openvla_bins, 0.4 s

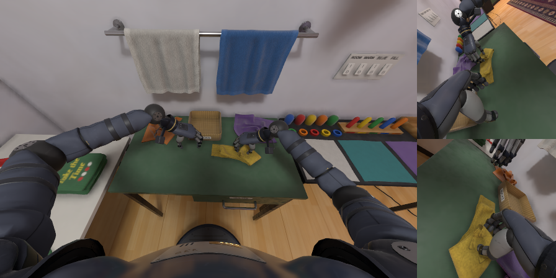R 182 63 735, 0 62 79, -94 -27 21, 40, tips 15 19 124, 21 75 125, 4 74 125, -13 75 121, -28 77 109. L -87 32 652, 0 62 79, -99 11 -8, 64, tips 15 -7 124, 21 -86 125, 4 -86 126, -13 -86 121, -28 -89 109. Base. Head 0 52. Camera 1456, 0 -62 -79

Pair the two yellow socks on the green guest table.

128 126 125 128 128 128 162 128 117 128 128 138 128 128 139 128 128 138 128 128 137 128 131 128 129 128 128 128 170 128 128 128 128 128 128 128 128 128 128 128 128 128 128 128 128 128 128 128 128
